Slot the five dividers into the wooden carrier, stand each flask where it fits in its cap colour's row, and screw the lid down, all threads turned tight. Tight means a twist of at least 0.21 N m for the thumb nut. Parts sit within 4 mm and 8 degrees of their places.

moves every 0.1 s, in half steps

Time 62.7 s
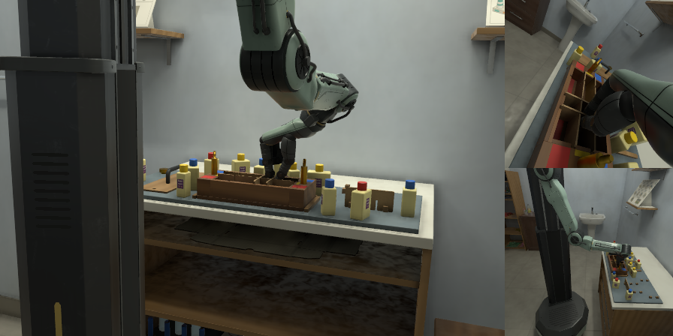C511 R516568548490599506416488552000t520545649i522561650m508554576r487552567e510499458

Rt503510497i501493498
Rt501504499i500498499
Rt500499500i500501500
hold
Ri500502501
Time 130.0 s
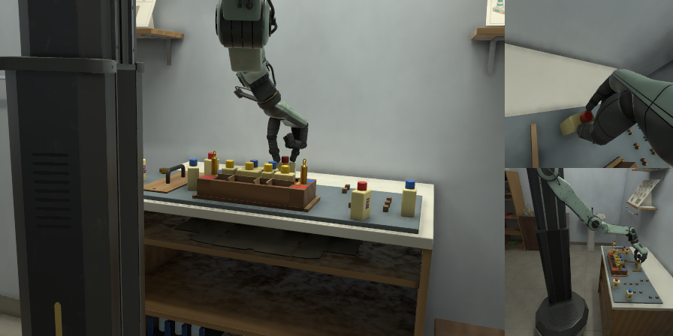C511 R526561594500600500588500548017t520530649i520581650m508553589r486548579e496480493

hold
Rt500504500i500495500
Rt500504500i501494500
Rt500504500i501494500
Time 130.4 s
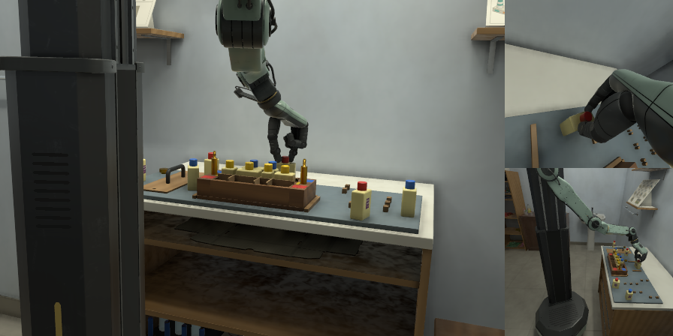C511 R526561594500600500588500548010t519535649i521575651m508553589r486548579e496480493

Rt500504500i501494500
Rt500504500i500499499
Rt500502499i500495498
Rt500508498i501489497m500500498r500500498
Rt501513496i502483495m500500496r500500496
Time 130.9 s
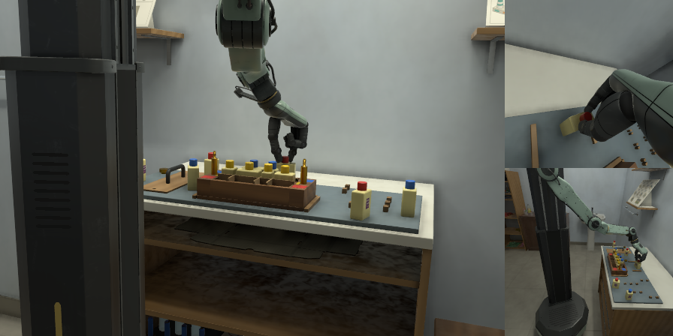C511 R526561594500600500588500548007t520537648i521573650m508553589r486548579e496480493

Rt501515496i503482495
R500498500m500500496r500500496
R500480500m500500496r500500497
R497458497t502516495m500500496r500500497
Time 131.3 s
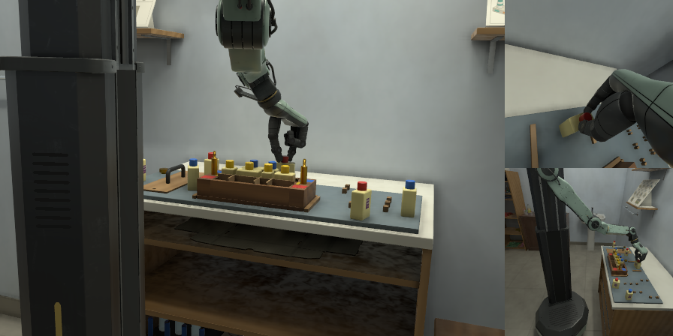C511 R526560594500600500588500548006t519537649i522570651m508553584r486549574e496480493

R489448482500502500500m500500496r500501497
R480448464500504500500
R475450451500504500500t502515496m500500496r500501497
R468454440498504501500
